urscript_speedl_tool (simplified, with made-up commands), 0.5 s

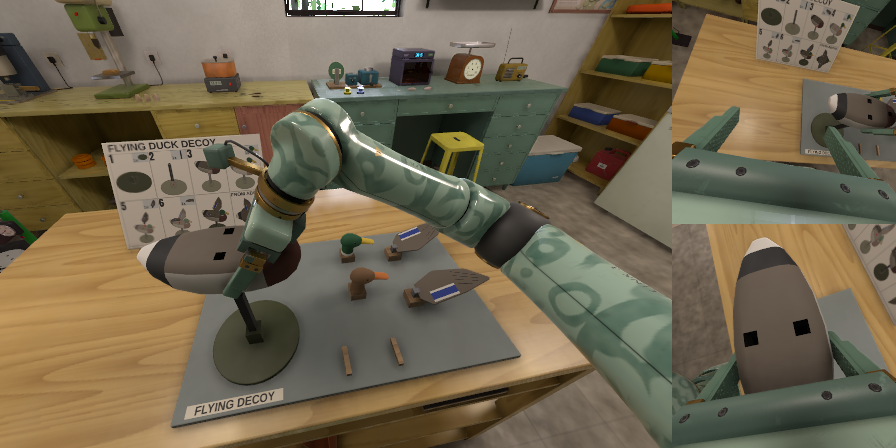R -140 275 249, -57 82 -3, -7 -1 100, 102. L -402 109 97, -2 75 66, 100 -5 8, 110. Base. Head -9 40. Camera 485, 0 64 77, 100 0 0

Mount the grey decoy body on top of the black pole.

right: speedl(in_tool([-0.007, -0.040, 0.005, 0.09, 0.01, -0.10]), a=5)
right: rq_move(43)
left: speedl(in_tool([0.000, 0.000, 0.000, 0.00, 0.00, 0.00]), a=5)
left: rq_move(0)
set_base([0.000, 0.000, 0.000])
set_head([0.00, 0.00])
